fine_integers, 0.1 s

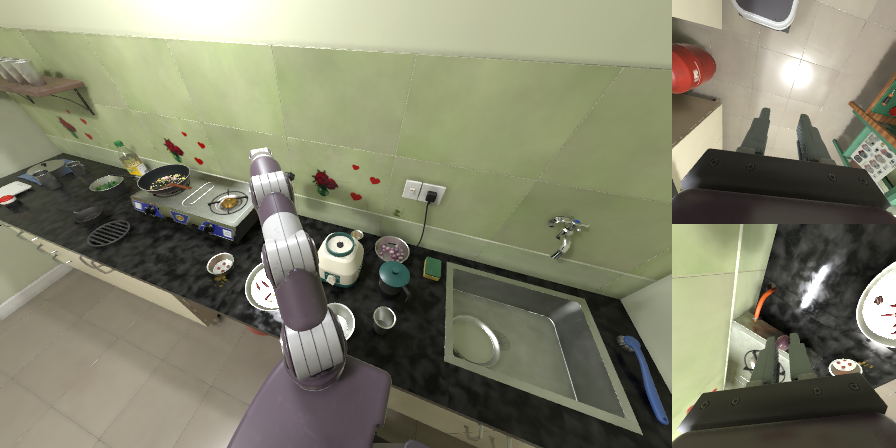R 486 -660 289, 25 -28 -93, -55 75 -38, 18. L 389 220 205, 7 1 -100, -11 99 0, 39. Base. Head -69 46. Camera -30 -77 867, 25 -65 -72, -93 -36 0
48611,-66032,28856,-9269,27885,-5263,1847,38873,21980,20508,-1630,30637,61,3919,0,0,0,-11994,7983

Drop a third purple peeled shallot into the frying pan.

48646,-66032,28840,-9274,27896,-5263,1624,38874,21982,20501,-1631,30644,58,3919,3367,0,15,-11965,7983
